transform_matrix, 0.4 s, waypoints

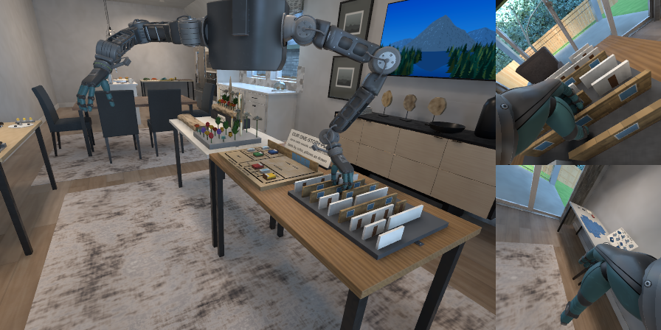R 391 -471 1207, 0 0 -100, 100 -1 0, 96, tips 15 -12 123, 21 106 124, 4 106 125, -13 107 122. L 143 461 881, 4 3 -100, -74 -67 -5, 36, tips 15 -20 124, 24 -72 125, 6 -72 125, -10 -40 66. Base. Camera 1198 328 1366, -90 -24 -37, -26 97 2
right matrix: 0.007 1.000 0.001 0.391 1.000 -0.007 0.001 -0.471 0.001 0.001 -1.000 1.207; gripper: 0.096; thumb: 0.015 -0.012 0.123; index: 0.021 0.106 0.124; middle: 0.004 0.106 0.125; ring: -0.013 0.107 0.122
left matrix: 0.673 -0.739 0.035 0.143 -0.740 -0.672 0.028 0.461 0.003 -0.045 -0.999 0.881; gripper: 0.036; thumb: 0.015 -0.020 0.124; index: 0.024 -0.072 0.125; middle: 0.006 -0.072 0.125; ring: -0.010 -0.040 0.066
base: 0.000 0.000 0.000

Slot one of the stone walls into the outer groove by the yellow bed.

right matrix: 0.007 1.000 0.001 0.391 1.000 -0.007 0.001 -0.472 0.001 0.001 -1.000 1.207
left matrix: 0.672 -0.739 0.035 0.143 -0.740 -0.672 0.029 0.461 0.002 -0.045 -0.999 0.882; gripper: 0.025; thumb: 0.015 -0.027 0.124; index: 0.024 -0.064 0.125; middle: 0.006 -0.065 0.125
